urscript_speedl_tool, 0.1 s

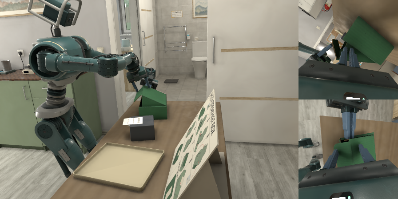R -65 388 1411, 28 91 30, 96 -29 -2, 64. L -40 425 1460, -15 31 -94, 92 38 -2, 8. Base. Camera 522, -2 31 95, 100 6 0

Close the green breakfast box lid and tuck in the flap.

speedl(in_tool([0.000, 0.000, 0.000, 0.00, 0.00, 0.00]), a=5) # right
rq_move(107) # right
speedl(in_tool([0.016, 0.010, 0.013, 0.00, 0.00, 0.00]), a=5) # left
rq_move(234) # left
set_base([0.000, 0.000, 0.00])
